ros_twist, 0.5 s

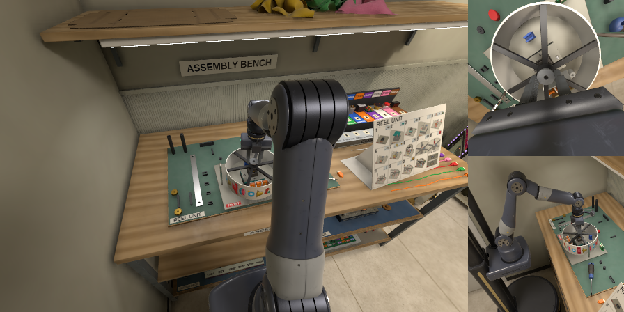R 524 -77 142, 0 0 -100, -26 -97 0, 35. Base. Camera 21 133 688, 69 -18 -70, -25 -97 0

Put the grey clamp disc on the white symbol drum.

twist: {linear: {x: 0.000, y: 0.001, z: -0.021}, angular: {x: 0.00, y: 0.00, z: 0.00}}
gripper: {position: 0.024}
cmd_vel: {linear: {x: 0.000, y: 0.000}, angular: {z: 0.000}}
